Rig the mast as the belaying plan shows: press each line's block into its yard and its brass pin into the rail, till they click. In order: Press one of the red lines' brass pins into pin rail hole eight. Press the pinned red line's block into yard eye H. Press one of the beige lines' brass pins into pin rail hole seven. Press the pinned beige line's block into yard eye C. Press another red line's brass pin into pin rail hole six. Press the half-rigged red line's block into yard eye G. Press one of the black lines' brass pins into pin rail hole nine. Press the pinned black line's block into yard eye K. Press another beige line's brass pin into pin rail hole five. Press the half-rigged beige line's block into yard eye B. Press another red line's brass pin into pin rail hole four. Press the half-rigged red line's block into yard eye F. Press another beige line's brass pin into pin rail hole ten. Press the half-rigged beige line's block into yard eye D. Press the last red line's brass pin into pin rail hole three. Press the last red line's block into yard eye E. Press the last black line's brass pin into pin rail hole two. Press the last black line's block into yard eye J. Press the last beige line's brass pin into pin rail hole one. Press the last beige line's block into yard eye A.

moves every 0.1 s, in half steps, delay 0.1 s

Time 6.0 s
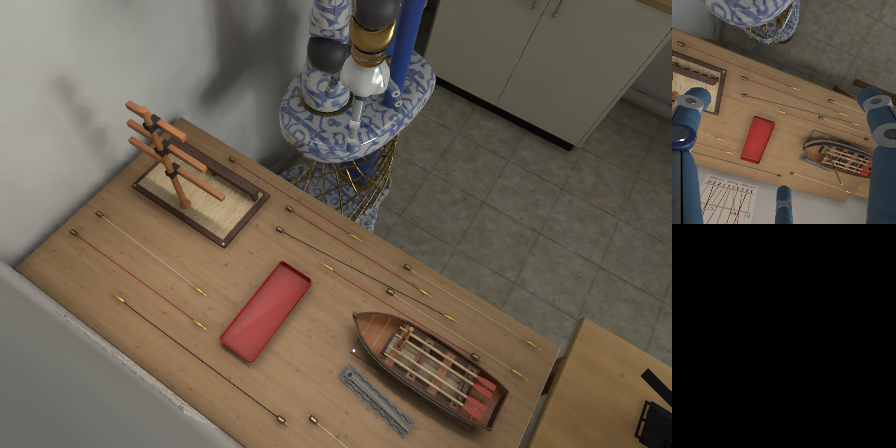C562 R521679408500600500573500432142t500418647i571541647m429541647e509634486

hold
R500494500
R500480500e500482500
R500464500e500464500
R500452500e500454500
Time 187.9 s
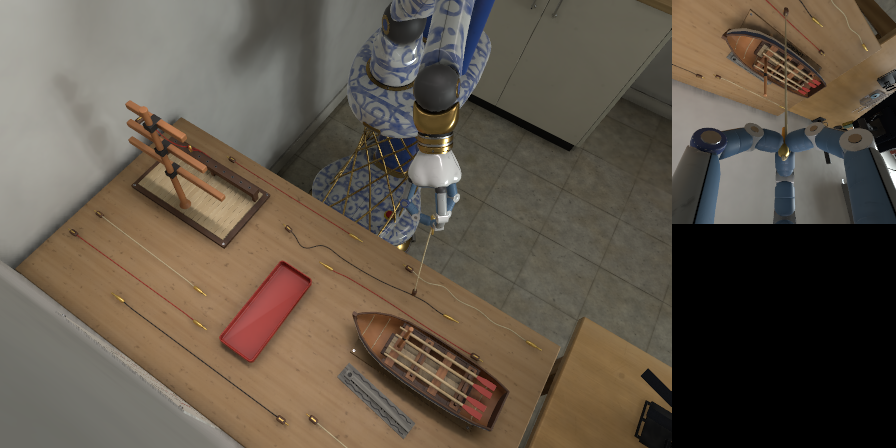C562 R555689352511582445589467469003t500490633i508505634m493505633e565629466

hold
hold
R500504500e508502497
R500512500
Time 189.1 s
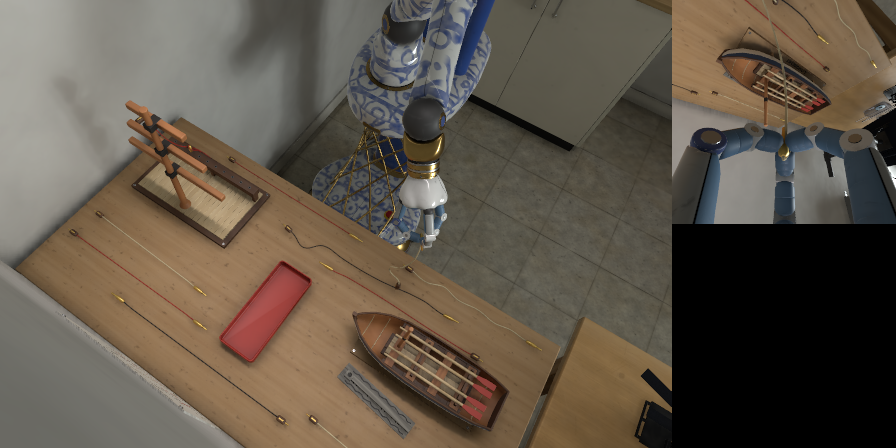C562 R554712355511582445589467469003t500490633i508505634m493505633e564631464

R470510558
R462496567
R450490569t500520483i474484472m525485472e481474551
R440490568t500522480i472483468m527484468
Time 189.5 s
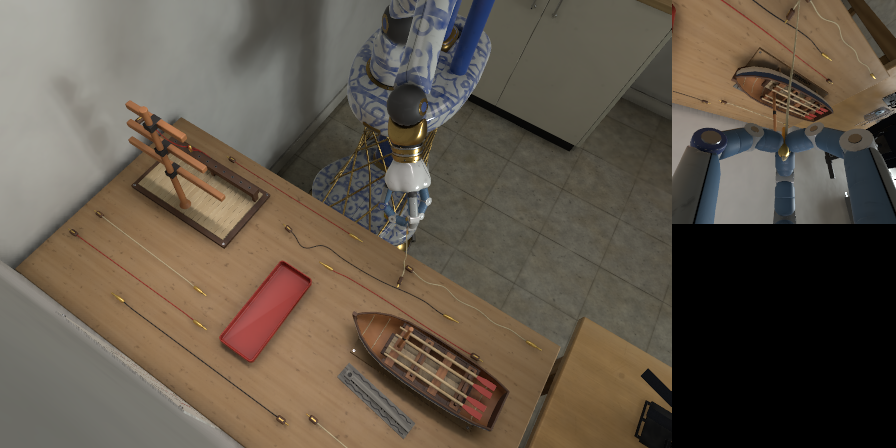C562 R546712368511582444589467469003t500490633i508505633m493505633e560625473

R432492563
R424496559
R418498558t500520483i474484472m525484472
R418496556t500517486i477486477m522486477
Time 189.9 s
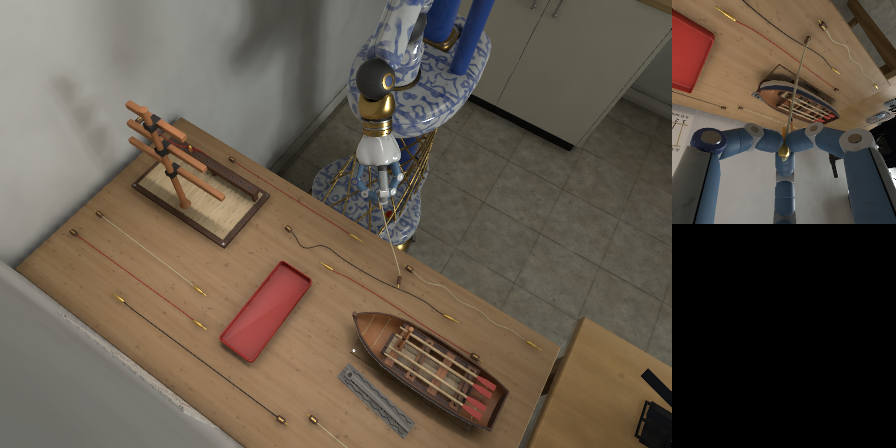C562 R530711381511582444589467469003t500490633i509505633m493505633e554622481

R418496556t500517487i478487479m521487479
R416498558
R416498558
R416498556
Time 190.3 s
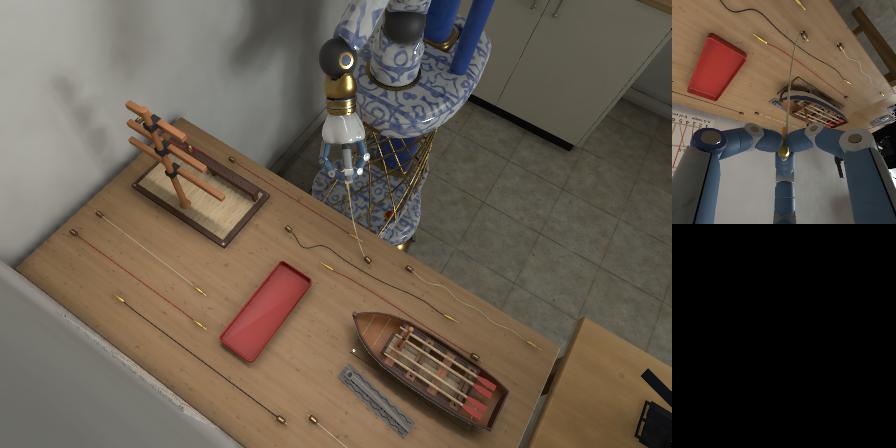C562 R513710393512582445589467469003t500490633i508505634m493505633e549621485

R416498556
R414498558e484504493
R414498558
R419498555t500518486i477486477m522486477
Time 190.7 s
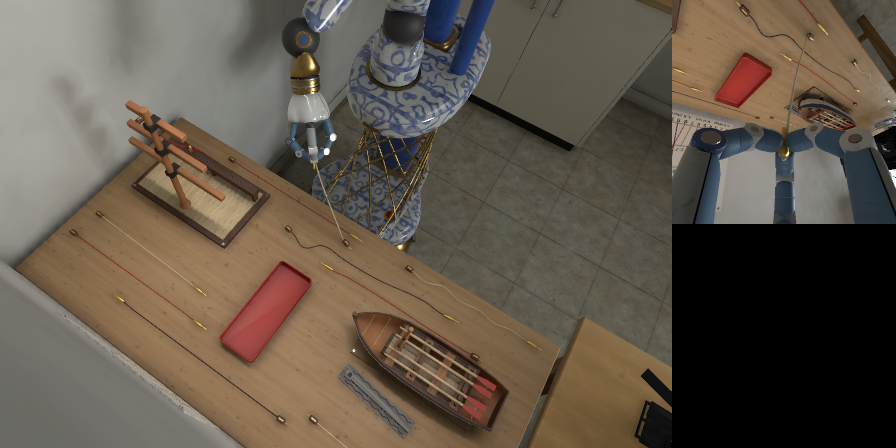C562 R495710405512582445589467469003t500490633i508505634m493505633e545622484

R425498551
R437498542
R454500531
R471500520
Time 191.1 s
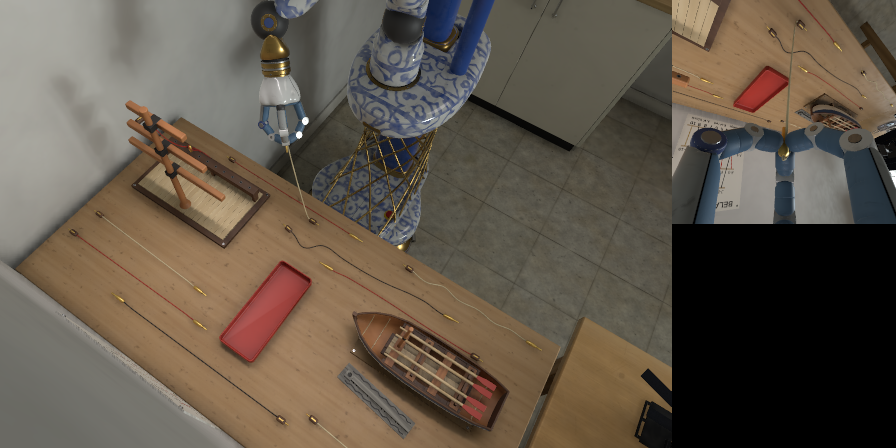C562 R481710414512583445589467469003t500490633i508505634m493505633e540623482

R487500509
R496498502
hold
hold
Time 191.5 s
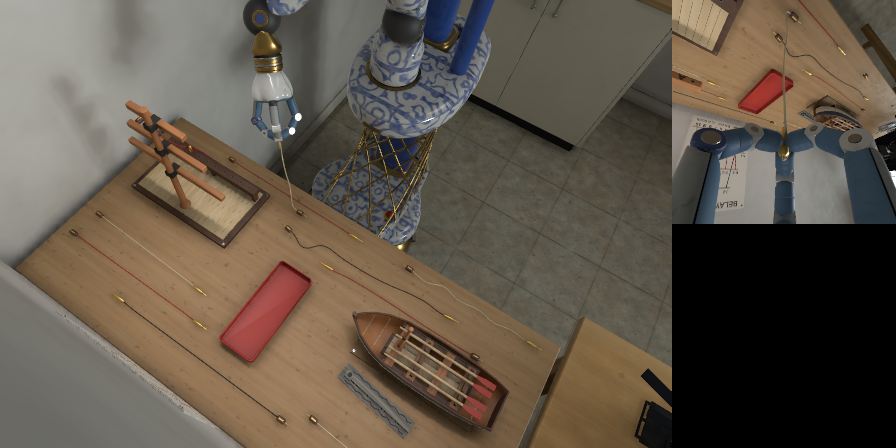C562 R480710415512583445589467469003t500490633i508505634m493505633e539623482

R500500500
hold
hold
R490502507
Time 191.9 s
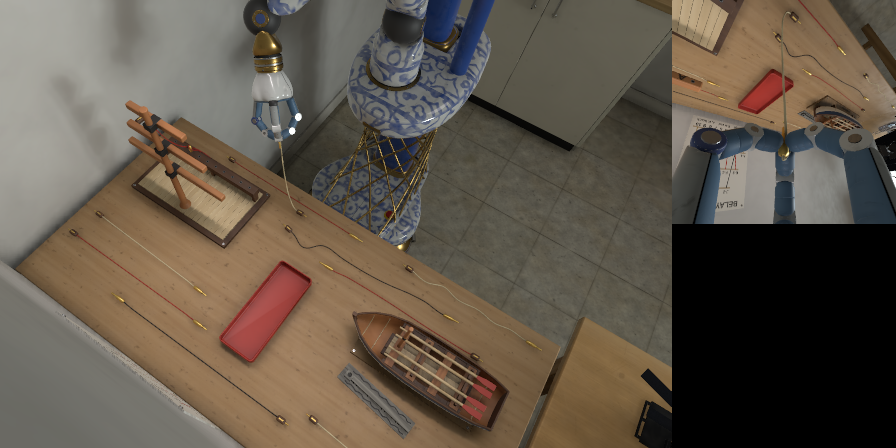C562 R480710415512583445589467469003t500490633i508505633m493505633e539623482

R481506513
R466512524500502500500
R452516533
R437522542502502500500
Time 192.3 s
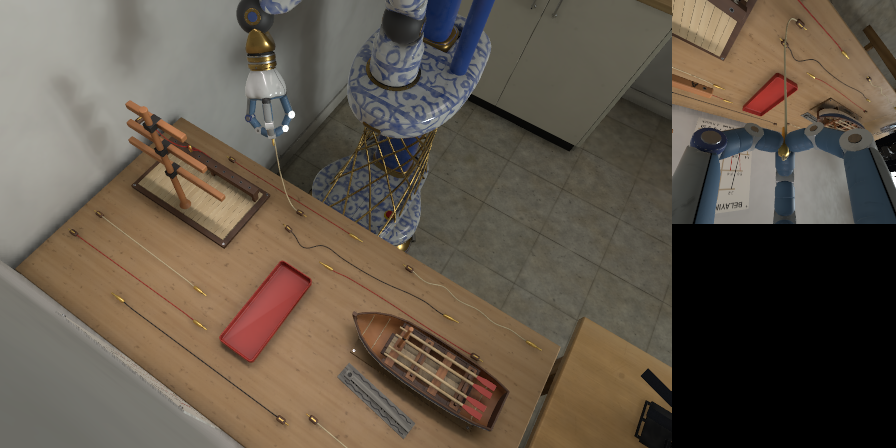C562 R473712420511583445589467468003t500490633i508505633m493505633e535625480

R429526549502504500500e454524471
R427532551504504500500
R427534549504504502500
R427540549502504502500
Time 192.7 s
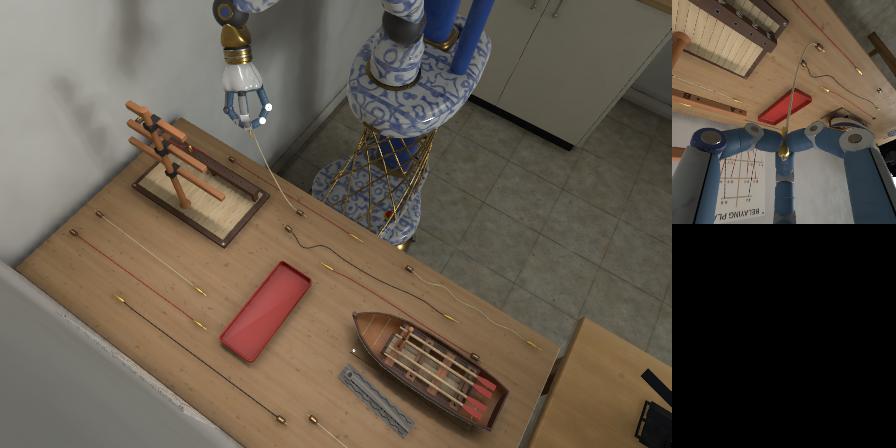C562 R458718430510584447588467466003t500490633i508505634m493505633e524631474

R431542549502504500500
R435546546504504500500
R437550544504506500500t500517487i478487479m521487479
R445552540508510497500t500518485i477486477m522486477e451544487
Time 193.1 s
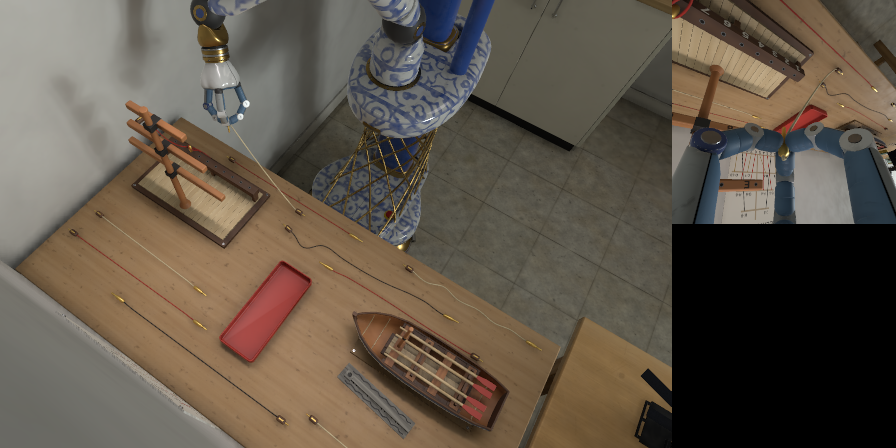C562 R444728440509585448587468462003t500490633i508505634m493505633e511639472

R452550537514516495500t500520483i475485473m524485473e463540480
R462548535522524495500t500521481i473484470m526484470e478534475
R472542532528532492500t500522480i472483468m527484468
R480540529536540492500
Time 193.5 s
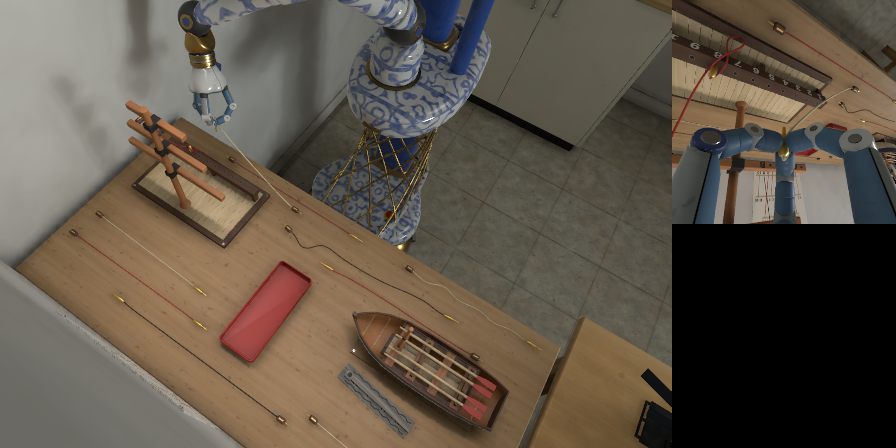C562 R435739448506591460577470444003t500490633i509505633m493505633e505647468

R486538527538544491500
R488538527538546493500t500520483i474485472m525484472
R486538525538546495500m524485473
R483536517534540498500m525485472e503548452
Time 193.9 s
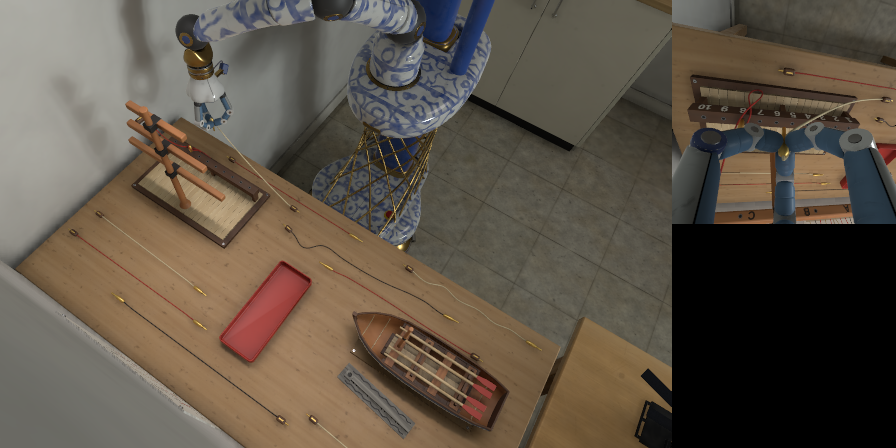C562 R432747455502599484553485417003t500490633i508505633m493505633e506654459

R482534507528534500500t500522480i472483468m527483468e499552456
R480530493520524501500e494548466
R477524480512514501500e489544479
R472520468506508502500t500520484i475485474m524485474
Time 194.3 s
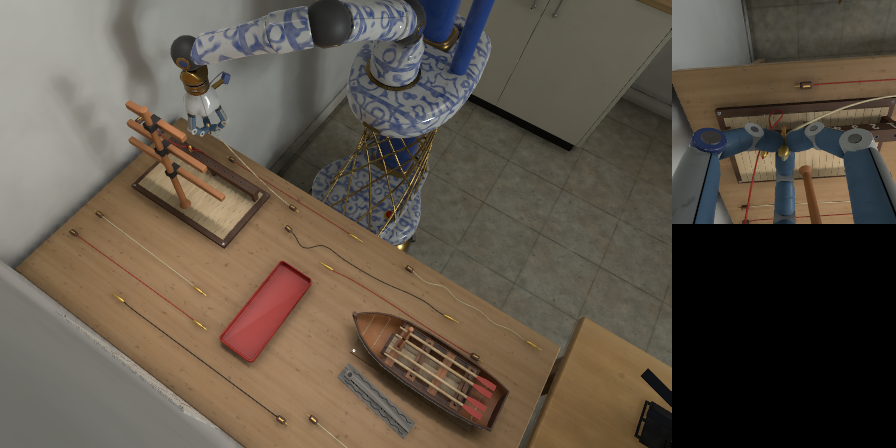C562 R427753454500600500537499407003t500490633i509505633m493505633e504664452

R473518460t500517487i478487479m521487479
R475516460
R478512465t500518485i477486477m522486477
R484508475
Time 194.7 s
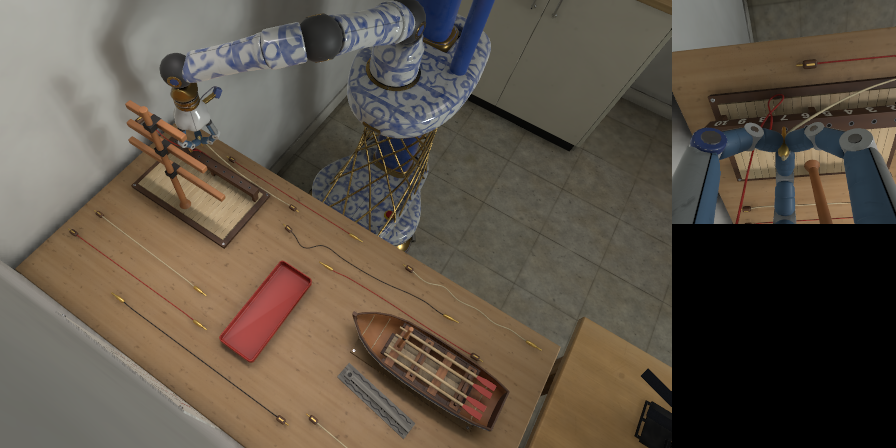C562 R422756446500600501535501406003t500490633i508505634m493505633e500672451

R489506485
R495504492
R498500498
hold
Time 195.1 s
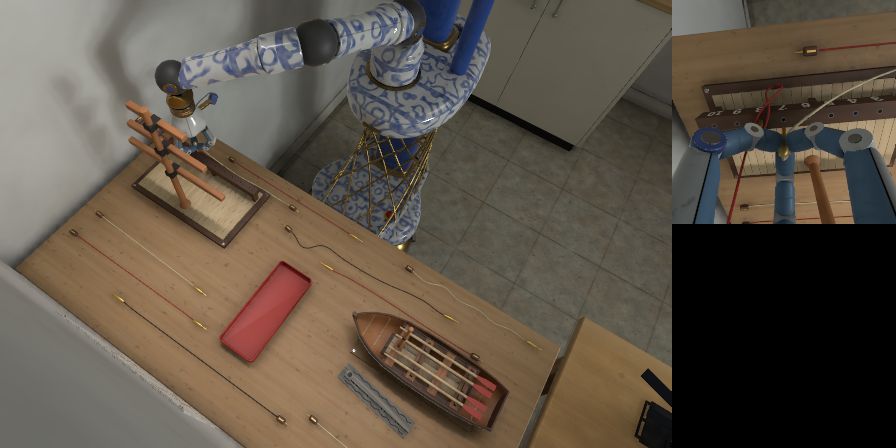C562 R421757444500600500535500406003t500490633i509505633m493505633e499674451

hold
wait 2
R500504500
R500512500
R500518502
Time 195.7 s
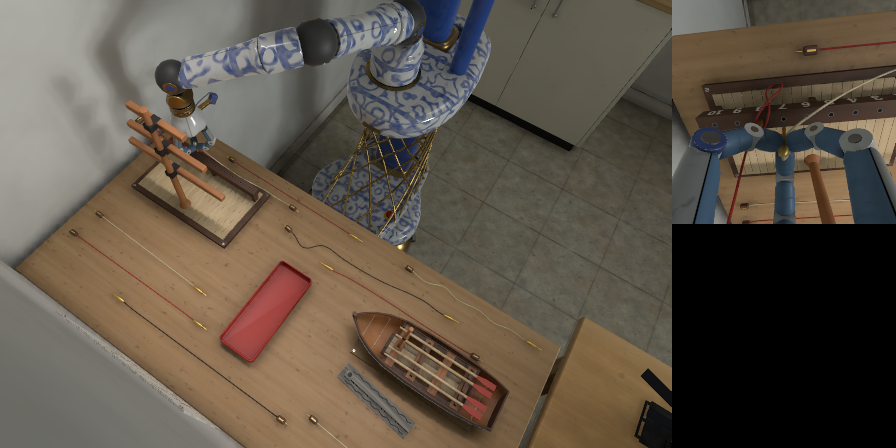C562 R420758444500600500535500406003t500490633i509505633m493505633e499674451

R500518502
R500518502500502500500
R500516500
R500514500
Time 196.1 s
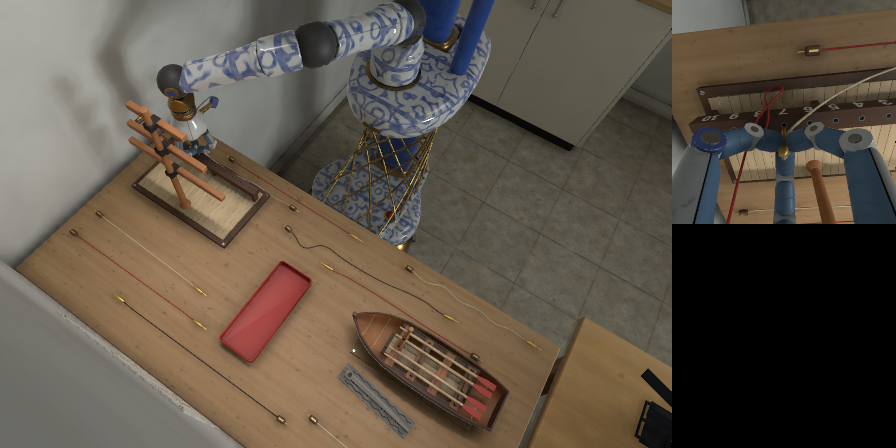C562 R420762444500600500535500406003t500490633i509505633m493505633e498676451

R500512500
R500510500
R500510502t500520483i475485473m524485473
Rt500522481i473484470m526484470
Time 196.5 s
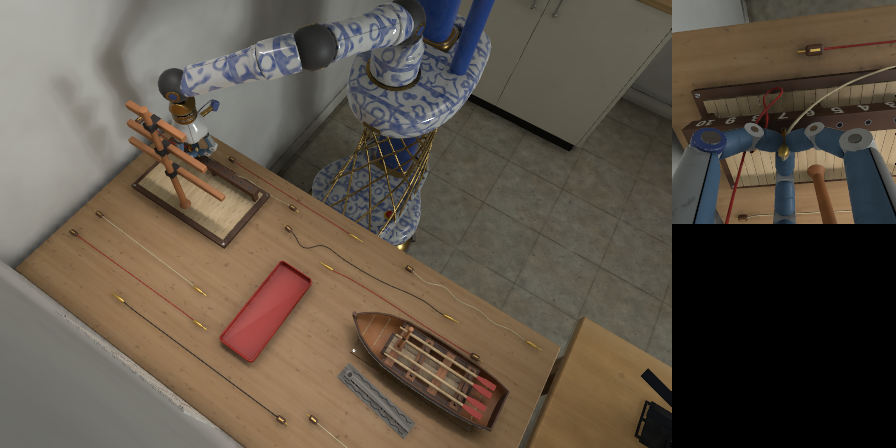C562 R420764444500600500535500406003t500490633i509505633m493505633e498677451

Rt500522480i472483468m527483468
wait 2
Rt500520482i474485472m524485472
Rt500510490i485491485m513491485
Rt500498497i500500496m498500496
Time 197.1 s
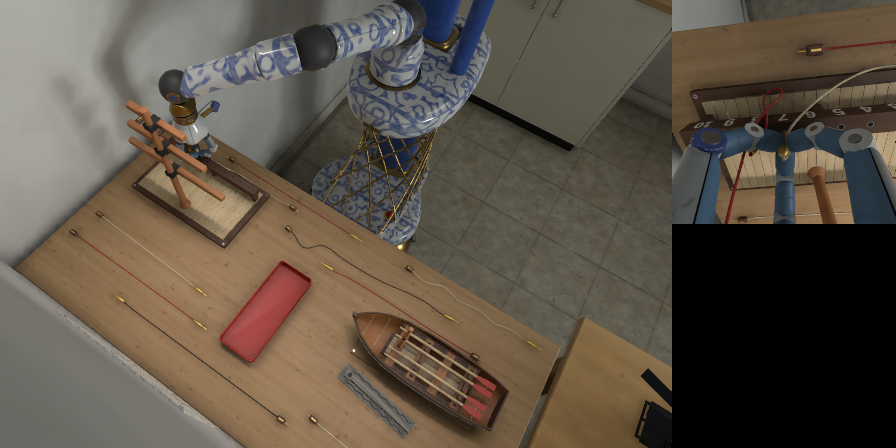C562 R420765444500600500535500406003t500490633i508505633m493505633e498677451

Rt500493500i506503500m492503500
Rt500493501i507503501m491504501
Rt500494501i507503501
Rt500498500i504501500m498502500
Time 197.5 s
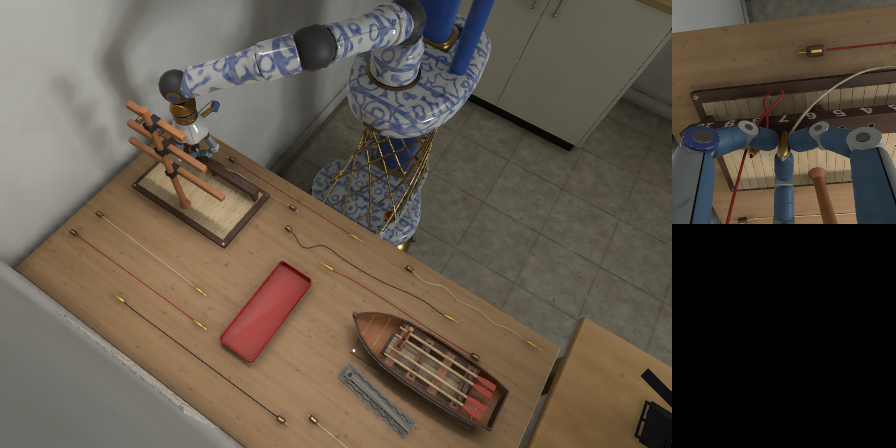C562 R420765444500600500535500406017t500483633i514508633m486508632e498677451

Ri501500500
R502496500t500501500i499500500m501500500
R500490500i499500500
R500478500e504494498
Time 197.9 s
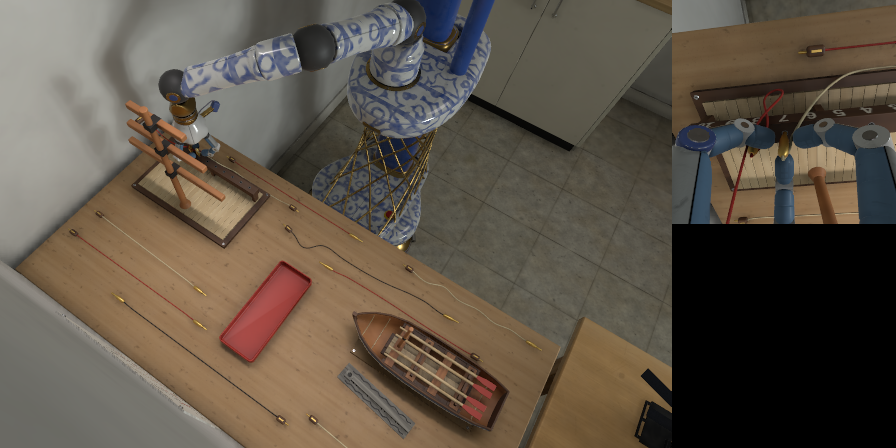C562 R420764444500600500535500406019t500482633i515509633m485509632e498676451

R500468500500498500500e506490498
R502464498500494500500
R500466500500488500500
R500474500500486500500t500505500i496498500m504497500
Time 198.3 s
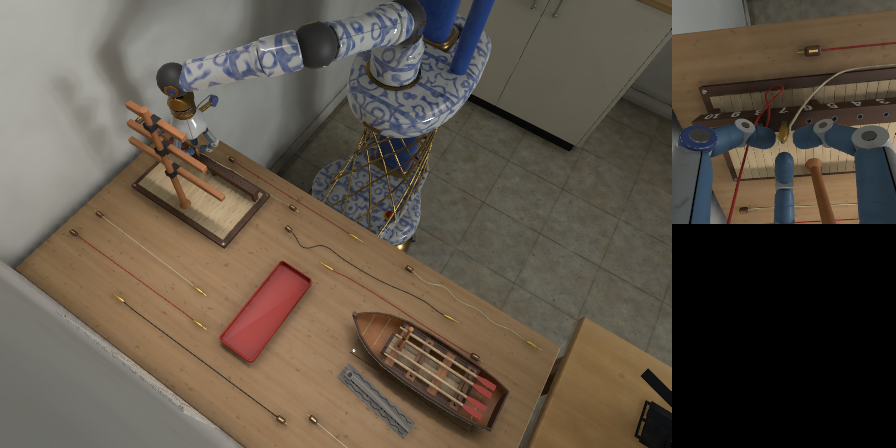C562 R421758444500600500537500407019t500483633i515509632m485509632e499673451

R500488500500488500500
Rt500505500i496497500m504497500
Rt500504500i496497500m504497500
Rt500504500i496497500m504498500
